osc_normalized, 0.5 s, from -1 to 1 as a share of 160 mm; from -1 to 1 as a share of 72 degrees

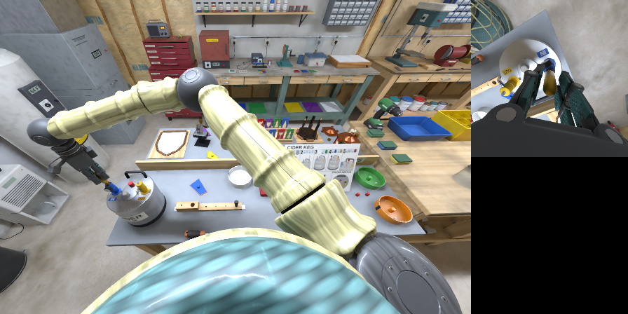R 675 380 323, 1 1 -100, 87 49 1, 29. Base. Head -20 48. Camera 124 -27 861, 63 -23 -74, -34 -94 0

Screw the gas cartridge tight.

[0.002, 0.003, 0.002, -0.006, -0.008, 0.780, 0.47, 0.000, 0.000, 0.000, 0.000, 0.000]
